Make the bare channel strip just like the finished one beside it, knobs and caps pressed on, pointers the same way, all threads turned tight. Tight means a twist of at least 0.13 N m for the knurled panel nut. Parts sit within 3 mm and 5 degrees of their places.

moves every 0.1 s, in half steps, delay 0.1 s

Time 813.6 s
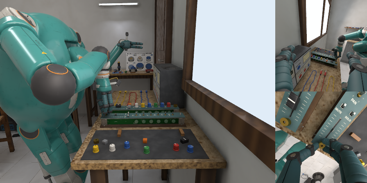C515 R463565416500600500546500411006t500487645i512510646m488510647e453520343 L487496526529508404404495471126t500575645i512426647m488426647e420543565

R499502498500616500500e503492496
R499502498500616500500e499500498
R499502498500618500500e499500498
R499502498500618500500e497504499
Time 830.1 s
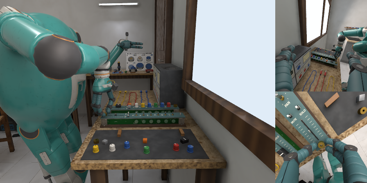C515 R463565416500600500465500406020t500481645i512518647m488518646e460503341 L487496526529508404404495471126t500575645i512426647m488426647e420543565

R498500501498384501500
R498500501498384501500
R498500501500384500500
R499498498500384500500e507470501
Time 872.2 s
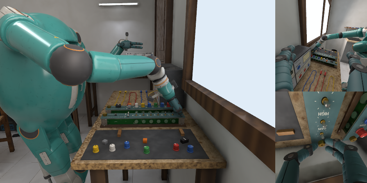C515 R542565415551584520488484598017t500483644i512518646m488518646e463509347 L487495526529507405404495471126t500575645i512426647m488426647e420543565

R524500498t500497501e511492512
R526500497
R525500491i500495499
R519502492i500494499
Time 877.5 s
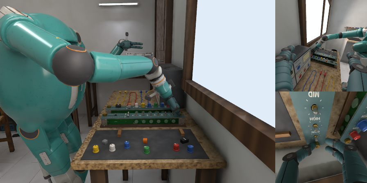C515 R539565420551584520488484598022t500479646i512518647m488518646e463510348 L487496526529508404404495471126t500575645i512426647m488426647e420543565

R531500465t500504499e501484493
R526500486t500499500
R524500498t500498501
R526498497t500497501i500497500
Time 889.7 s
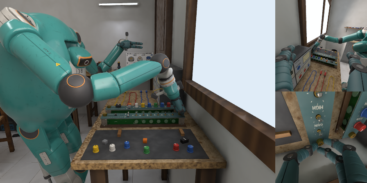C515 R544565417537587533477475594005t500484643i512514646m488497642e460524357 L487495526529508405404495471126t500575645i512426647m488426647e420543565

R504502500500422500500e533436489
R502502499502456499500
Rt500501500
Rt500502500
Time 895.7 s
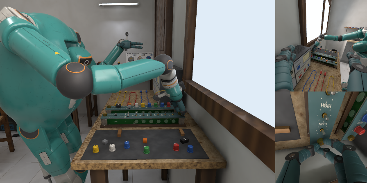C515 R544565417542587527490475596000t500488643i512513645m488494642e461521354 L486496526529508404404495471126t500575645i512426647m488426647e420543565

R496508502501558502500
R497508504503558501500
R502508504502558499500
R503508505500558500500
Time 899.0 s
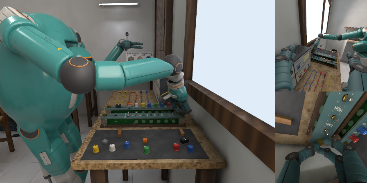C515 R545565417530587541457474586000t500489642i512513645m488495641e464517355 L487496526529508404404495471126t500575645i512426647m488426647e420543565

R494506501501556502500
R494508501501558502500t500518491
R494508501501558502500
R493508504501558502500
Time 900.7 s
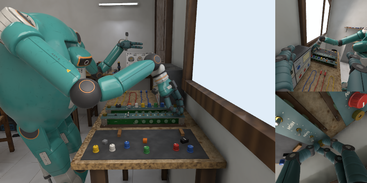C515 R543565417549587494554475580000t500487643i512511645m488495643e461533371 L487496526529507404404495471126t500575645i512426647m488426647e420543565

R511498494500408500500t500498499i500503499m500503499
R509498495502398499500i500502500m500503500
R507500496502400499500m500502500e504460448
R504502500502402499500e519442460
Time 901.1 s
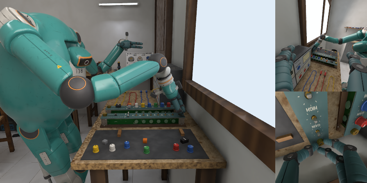C515 R544565417541587528489475596004t500484643i512514645m488497642e460527359 L487495526529508405404495471126t500575645i512426647m488426647e420543565

R505502502500406500500i500499500e532428476
R504502500502432499500i500498500e530442493
R503500501502468499500t500501500
Ri500497499
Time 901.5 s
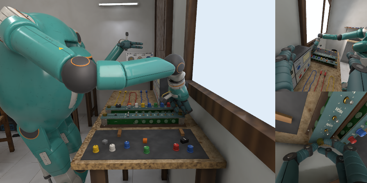C515 R544565417523587544445474579004t500484642i512514645m488498642e465516356 L487495526529507405404495471126t500575645i512426647m488426647e420543565

R498502501
Rt500498501i500502501m500506503
Rt500500501i500499500m500505503
R500504500501500502500t500510497i500491497m500497499
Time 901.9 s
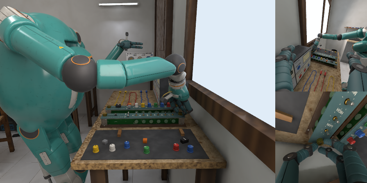C515 R544565417523587544445474579007t500484643i512515646m488501644e465516356 L487495526529508404404495471126t500575645i512426647m488426647e420543565

R499508498t500517493i500485494m500488494
Rt500510497i500491497m500493497
R498508501t500510496i500488496m500495498
R498508501498500501500t500512495i500486495m500495498
R496506502498514501500t500514494i500483493m500493496
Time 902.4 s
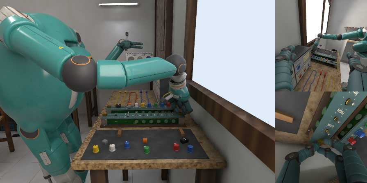C515 R544565417523586545445474579000t500488642i512514646m488496642e465516356 L487495526529508404404495471126t500575645i512426647m488426647e420543565

R496506502500536500500t500516492i500481492m500491495
R496506502500552500500t500517492i500480492m500491495
R495506503501556502500t500518492m500490495
R495506503501556502500t500518491
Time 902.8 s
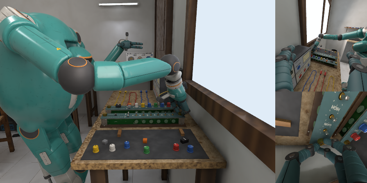C515 R544565417532587538464474590000t500488642i512513645m488494641e463517354 L487496526529508404404495471126t500575645i512426647m488426647e420543565

R494506501500556500500i500481492
R494508501500556500500
R495508503501558502500
R495508503501558502500
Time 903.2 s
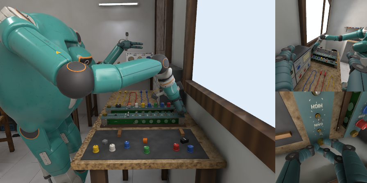C515 R544565417546587519508474596000t500488643i512513645m488494642e462521356 L486495526529507404404495471126t500575645i512426647m488426647e420543565

R500508504500558500500
R503506505500558500500e507530551
R503506505500558500500e492566582
R503508501500544500500t500519490e485568581
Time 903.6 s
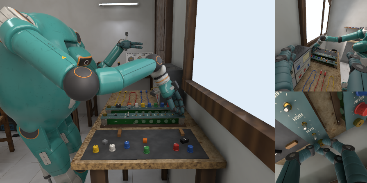C515 R543565417549587499546475585000t500488643i512511644m488493642e462529367 L486496526529508404404495471126t500575645i512426647m488426647e420543565

R504510498500522500500e490534544
hold
R507508496
Rt500518492i500485494
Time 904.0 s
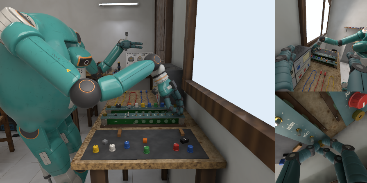C515 R543565417549587492558475577000t500489642i512510644m488493642e461533372 L486495526529507405404495471126t500575645i512426647m488426647e420543565

R507504496t500509496i500492497m500496497
R507500496t500499500i500500501m500501500
R503492489495492503500t500498500i500502500m500501500
R495482478488476507500t500497500i500503500m500502500
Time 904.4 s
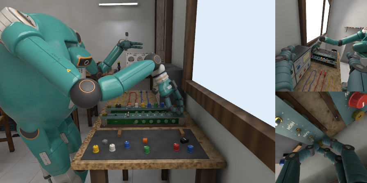C515 R542565417548587492556476579000t500487643i512512645m488495642e461533372 L487496526529507405404495471126t500575645i512426647m488426647e420543565

R490482460475452513500t500497500i500503499m500504500
R488490445466430521500t500498500i500500499
R486500437464416526500t500501500i500499499m500506501
R487498439465410528500t500499501i500501501m500516503
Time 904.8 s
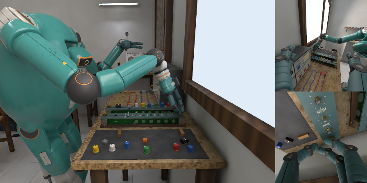C515 R540562406539592494514501599005t500485643i512515645m488499642e462525361 L487495526529508404404495471126t500575645i512426647m488426647e420543565

R486498440469408526500t500498502i500502501m500517503
R486498440472406524500t500496502i500502501m500514503
R486498440475404525500i500502501m500508502
R487498439477404524500t500498501m500505501
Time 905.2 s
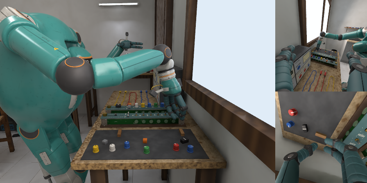C515 R536562393525597496445518582017t500482645i512517646m488516646e462514350 L487495526529507404404495471126t500575645i512426647m488426647e420543565

R487498439481402524500m500503501
R486500440486402524500
R487500441489402522500
R487500441493400520500
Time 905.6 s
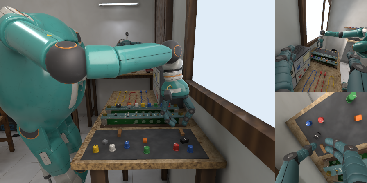C515 R533562380511599498403511521020t500481645i512518646m488518647e461506344 L487495526529507404404495471126t500575645i512426647m488426647e420543565

R487506446496408518500
R488518452498422517500
R492530468499446512500
R497536486500474504500
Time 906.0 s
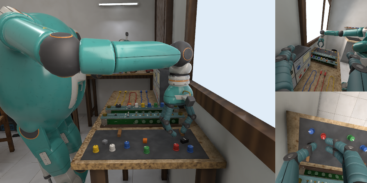C515 R531565370500600500406500466020t500481645i512518647m488518647e461504343 L487495526529508405404495471126t500575645i512426647m488426647e420543565

R498530496
R500516500
hold
R500500500
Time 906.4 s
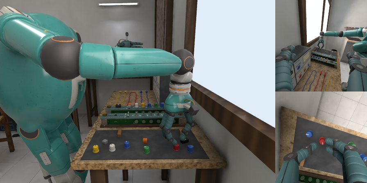C515 R530569370499600500407499463020t500481645i512518647m488518647e461505343 L487495526529508404404495471126t500575645i512426647m488426647e420543565

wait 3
R502498499
R502498499500498500500
hold
hold
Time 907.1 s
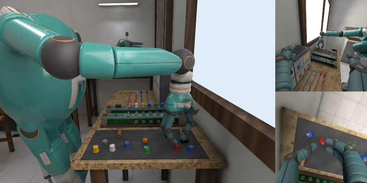C515 R531569370499600500408499462020t500481645i512518647m488518647e461505343 L487495526529508404404495471126t500575645i512426647m488426647e420543565

R498516501500504500500
R497528499499506498500
R497530499
R500522500500502500500
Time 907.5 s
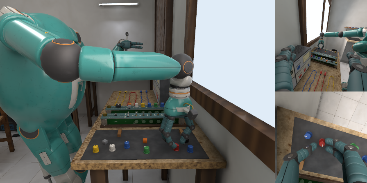C515 R530573370500600500407500464020t500481645i512518647m488518647e460507343 L487496526529508404404495471126t500575645i512426647m488426647e420543565

R500514500
hold
hold
Rt500504500i500496500m500496500
Ri500495500m500495500
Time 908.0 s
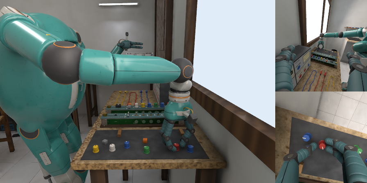C515 R530575370500600500406499465019t500482645i512517647m488518647e460508344 L487495526529508404404495471126t500575645i512426647m488426647e420543565

Rt500505500i500495500m500495500
Rt500505500i500495500m500495500
Rt500504500i500495500m500495500
Rt500499500i500495500m500494500
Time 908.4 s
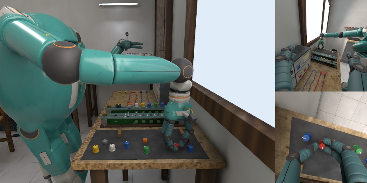C515 R530575370500600500406500465009t500486646i512512647m488513647e460508344 L487495526529508404404495471126t500575645i512426647m488426647e420543565

Rt500502499i500498499m500498499
Rt500507497i500497498m500497498
R500496500t500510496i500497497m500496497
R500476500i500496498
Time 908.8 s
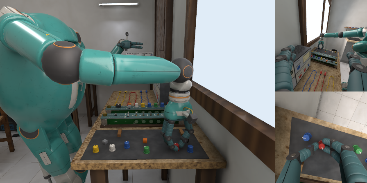C515 R530575370500600500406499465007t500488645i512511646m488512647e460508344 L487496526529508404404495471126t500575645i512426647m488426647e420543565

R501448502i500495499m500494498e498484492
R500422504500506500500t500506498i500495499m500493498
R500414513500518500500
R504436537500546500500i500495498
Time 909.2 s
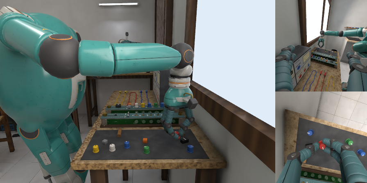C515 R530560371500600500404500470006t500488645i512511646m488512647e461502342 L487495526529507404404495471126t500575645i512426647m488426647e420543565

R507468560500574500500
R508490573502588499500
R509498572502592499500
R508502570501592502500
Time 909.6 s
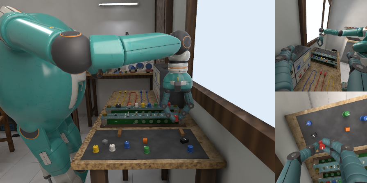C515 R532556385500600500405500531006t500488645i512510646m488512647e466503349 L487496526529508404404495471126t500575645i512426647m488426647e420543565

R507500571501592502500
R507500571500592500500
R508502570500592500500
R508502570502592499500e519520556
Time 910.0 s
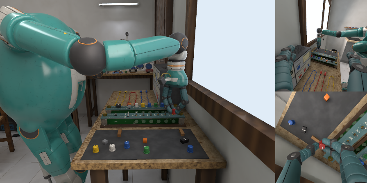C515 R533556401499600499446500584006t500488645i512510646m488512647e471506360 L487495526529508404404495471126t500575645i512426647m488426647e420543565

R508500570502590499500
R505504563500584500500
R504508554500570500500
R503520535500546500500
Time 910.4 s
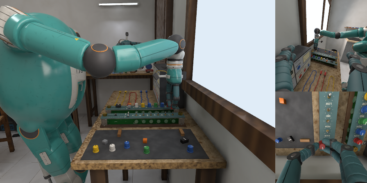C515 R535557414500600500504500600006t500488645i512510646m488512647e474509372 L487495526529508404404495471126t500575645i512426647m488426647e420543565

R501528515500522500500
R500520504500508500500
R500508500
hold
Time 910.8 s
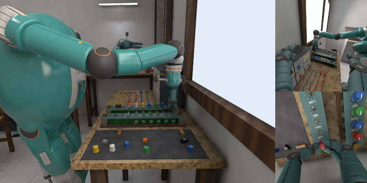C515 R535560417500600500514500599006t500488645i512510646m488512647e474511374 L487495526529508404404495471126t500575645i512426647m488426647e420543565

hold
R502500499503500496500t500509497i500494498m500492497
R502500499504500495500t500515493i500489495m500487494
R501502497t500520490i500486493m500484492
R500506500m500483492
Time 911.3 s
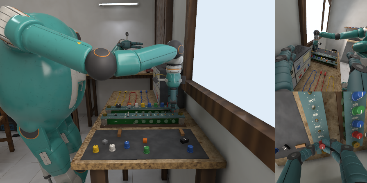C515 R535561416501600501515499599005t500488645i512510646m488511647e474512372 L487496526529508404404495471126t500575645i512426647m488426647e420543565

R500510500i500486494
R500512500m500483492
R500512500
R500510500
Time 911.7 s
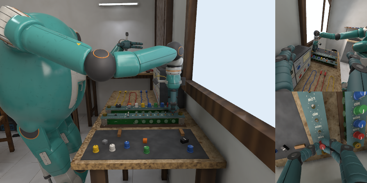C515 R535563416501600502514498599004t500489645i512509645m488511646e473513372 L487496526529508404404495471126t500575645i512426647m488426647e420543565

R500506500
hold
hold
hold
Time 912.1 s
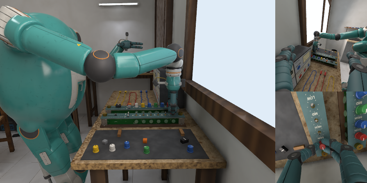C515 R535564416501600502514498599003t500489645i512509646m488511646e473513373 L487496526529508404404495471126t500575645i512426647m488426647e420543565

hold
R500502500
R500508500
R500512500
R499516498
R499522498i500488495
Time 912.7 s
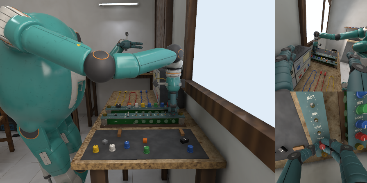C515 R535565417502600502514498599003t500489645i512508645m488511646e473513373 L486495526529507404404495471126t500575645i512426647m488426647e420543565

R499524498
R501524497i500487494m500484493
hold
hold
R501514497
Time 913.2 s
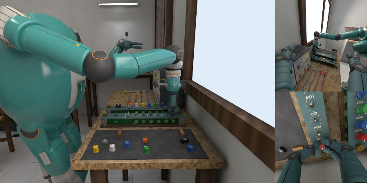C515 R535565417502600502514497599003t500489645i512508644m488510646e473513373 L486496526529508404404495471126t500575645i512426647m488426647e420543565

R501506497
R499500498
R499494498
hold
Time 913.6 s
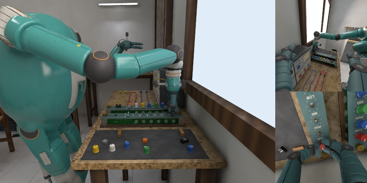C515 R535565416501600502514498599004t500489645i512509645m488511646e473513372 L487496526529508405404495471126t500575645i512426647m488426647e420543565

hold
R500496500
hold
Rt500514493i500489495m500487494
Rt500505498i500496499m500495499
Rt500499500i500501500m500501500
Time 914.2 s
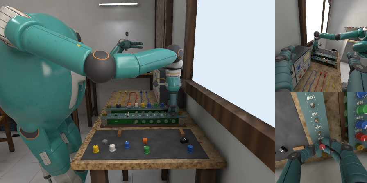C515 R535564416502600502514498599004t500489645i512509645m488511646e473513372 L487495526529508405404495471126t500575645i512426647m488426647e420543565

Rt500498500i500502500m500502500
Rt500497499i500503499m500503499
Rt500497499i500503499m500504499
Rt500495500i500506500m500505500
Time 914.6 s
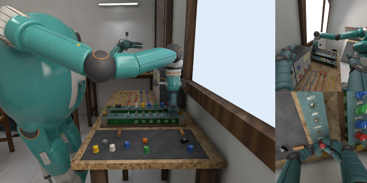C515 R535564416502600502514498599010t500486645i512512646m488514647e473513372 L487495526529507404404495471126t500575645i512426647m488426647e420543565

Rt500496501i500506501
Rt500497501m500502500
Ri500502501
R499498498
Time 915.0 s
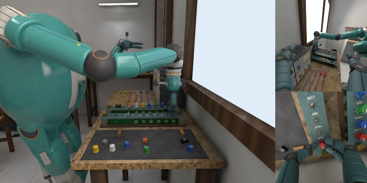C515 R535564416502600502514498599020t500481645i512518646m488518646e473513372 L487495526529508404404495471126t500575645i512426647m488426647e420543565

R492480493500492500500
R483462484500478500500
R461470462500450500500
R440488439497424499500
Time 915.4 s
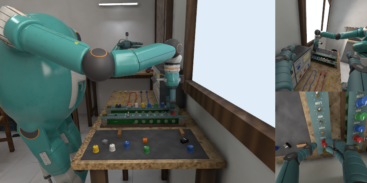C515 R531558412502600502495498600020t500481645i512519647m488518646e471511365 L487495526529507404404495471126t500575645i512426647m488426647e420543565

R430500429497410499500e453508409
R429500427498406501500
R427500428496404502500
R428498430496406502500
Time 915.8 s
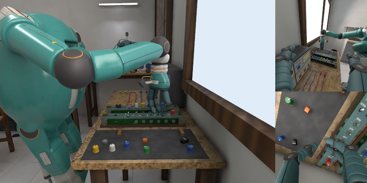C515 R515558396501600501432500574020t500481645i512519647m488518646e460511345 L487495526529507404404495471126t500575645i512426647m488426647e420543565

R427500428498406501500
R429500427498406501500
R430502429496406502500
R433506434496410502500
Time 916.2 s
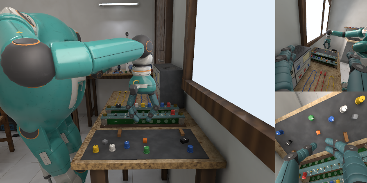C515 R500558381501600500401501512020t500481645i512519647m488518646e445505329 L487495526529507404404495471126t500575645i512426647m488426647e420543565

R447526449498430501500
R466548466498454501500
R483552482499476503500
R496540493
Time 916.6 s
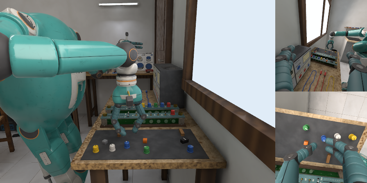C515 R491566372500600500403500474020t500481645i512519647m488518646e436503322 L487496526529508404404495471126t500575645i512426647m488426647e420543565

R502524499
R501508502
hold
hold
R497514504501502497500
